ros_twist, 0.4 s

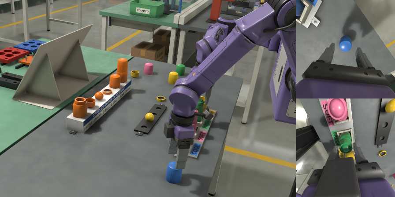R 393 1 110, 0 0 -100, 99 -10 0, 49. L 409 387 81, 0 0 -100, -48 88 0, 66. Base. Camera 318 1276 682, 19 -88 -42, -96 -25 9

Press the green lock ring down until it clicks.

right_twist: {linear: {x: 0.000, y: 0.000, z: 0.012}, angular: {x: 0.00, y: 0.00, z: 0.00}}
right_gripper: {position: 0.049}
left_twist: {linear: {x: 0.000, y: 0.000, z: 0.000}, angular: {x: 0.00, y: 0.00, z: 0.00}}
left_gripper: {position: 0.066}
cmd_vel: {linear: {x: 0.000, y: 0.000}, angular: {z: 0.000}}
